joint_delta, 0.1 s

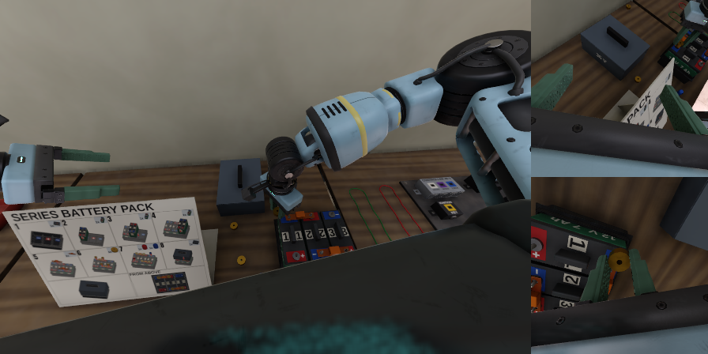R joints 120 27 -122 118 -88 61 -29, 378 -111 156, 1 0 -100, 91 42 1, 25. L joints 48 68 -19 118 -74 64 -29, 446 259 335, 36 -74 -57, -90 -43 -1, 110. Torso joints 493. Base. Camera 122 -17 614, 64 -14 -75, -22 -98 0

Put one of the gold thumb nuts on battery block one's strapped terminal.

R509543489525491506407476 B500500500
